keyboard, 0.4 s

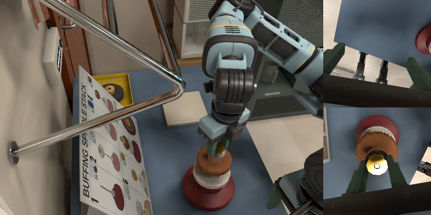R 149 633 474, 0 100 1, 83 0 56, 33. L 239 552 226, 0 100 0, -34 0 94, 110. Base. Camera 828, 1 72 69, 100 -2 0

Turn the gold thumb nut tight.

R> e21 x33
